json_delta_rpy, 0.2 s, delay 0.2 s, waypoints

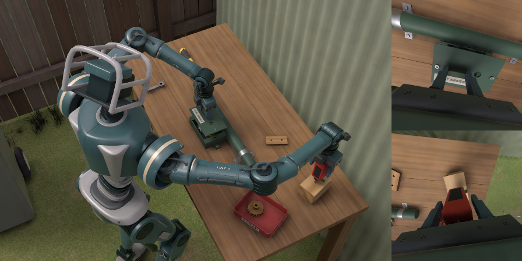R 499 -552 171, 0 0 -100, -6 -100 0, 66. L 448 -27 113, 1 1 -100, -37 -93 -1, 40. Base. Camera -491 -907 1678, 43 43 -80, 68 -73 -3

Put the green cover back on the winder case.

{"right": {"position": {"x": -0.1, "y": 0.1, "z": 0.1}, "rotation": {"roll": 0.1, "pitch": 0.0, "yaw": 0.3}}, "left": {"position": {"x": 0.5, "y": 2.4, "z": -5.8}, "rotation": {"roll": -0.1, "pitch": -0.1, "yaw": 0.5}, "grip": 0.27}, "base": {"forward": -0.5, "left": 0.2, "turn_left": 0.0}}
